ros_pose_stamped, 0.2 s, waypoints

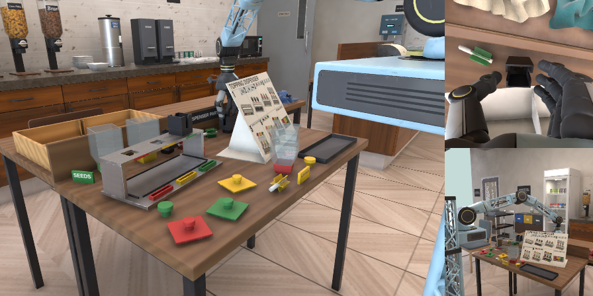R 929 -160 94, 1 -1 -100, 34 -94 1, 70, tips 0 -47 175, 30 45 178, 0 46 178, -30 46 178. Base. Camera -181 686 409, 76 -56 -33, -59 -81 -1
pose: {position: {x: 0.9295, y: -0.1603, z: 0.0942}, orientation: {x: 0.985, y: 0.173, z: 0.003, w: 0.007}}
gripper: {position: 0.0698}
thumb: {thumb_x: 0.0000, thumb_y: -0.0474, thumb_z: 0.1752}
index: {index_x: 0.0303, index_y: 0.0454, index_z: 0.1779}
middle: {middle_x: 0.0000, middle_y: 0.0456, middle_z: 0.1776}
ring: {ring_x: -0.0303, ring_y: 0.0459, ring_z: 0.1780}
base: {forward: 0.0000, left: 0.0000, turn_left: 0.000}

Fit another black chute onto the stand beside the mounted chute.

pose: {position: {x: 0.9299, y: -0.1604, z: 0.0798}, orientation: {x: 0.985, y: 0.172, z: 0.004, w: 0.007}}
gripper: {position: 0.0594}
thumb: {thumb_x: 0.0000, thumb_y: -0.0409, thumb_z: 0.1752}
index: {index_x: 0.0303, index_y: 0.0384, index_z: 0.1779}
middle: {middle_x: 0.0000, middle_y: 0.0391, middle_z: 0.1776}
ring: {ring_x: -0.0303, ring_y: 0.0388, ring_z: 0.1780}
